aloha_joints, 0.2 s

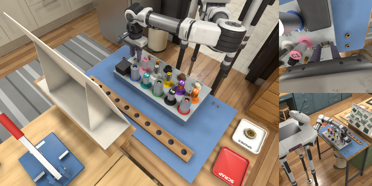R joints -37 105 85 119 75 87 98, 619 -169 954, 0 0 -100, 0 -100 0, 31. Torso joints 614. Base. Camera 1123 299 1572, -45 -39 -80, -66 75 0
[-0.650, 1.830, 1.490, 2.085, 1.306, 1.517, 1.706, 0.28, 0.614, 0.000, 0.000, 0.000]

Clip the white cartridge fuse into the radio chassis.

[-0.651, 1.827, 1.497, 2.084, 1.312, 1.513, 1.709, 0.00, 0.614, 0.000, 0.000, 0.000]
